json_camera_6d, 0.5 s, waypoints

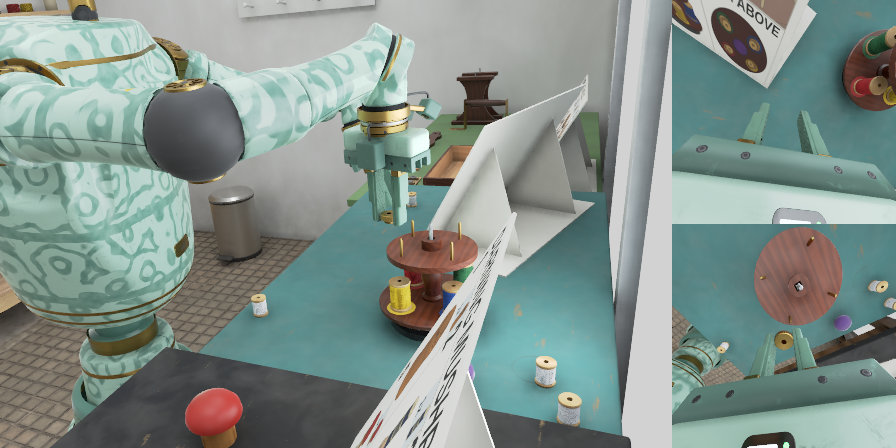R 75 -15 774, 9 92 38, 76 18 -62, 24. L 101 -52 1023, 40 89 23, -36 38 -85, 40. Base. Camera 472, -9 -92 -37
{"right": {"position": [0.075, -0.015, 0.774], "rotation": [0.640, -0.344, 0.687, 0.763, 0.181, -0.620], "gripper": 0.024}, "left": {"position": [0.101, -0.052, 1.023], "rotation": [0.846, -0.258, -0.467, -0.356, 0.378, -0.854], "gripper": 0.040}, "base": [0.000, 0.000, 0.000]}

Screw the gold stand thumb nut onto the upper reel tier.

{"right": {"position": [0.132, -0.023, 0.785], "rotation": [0.436, -0.379, 0.816, 0.895, 0.088, -0.438], "gripper": 0.021}, "left": {"position": [0.101, -0.052, 1.023], "rotation": [0.846, -0.258, -0.467, -0.356, 0.377, -0.855], "gripper": 0.040}, "base": [0.000, 0.000, 0.000]}
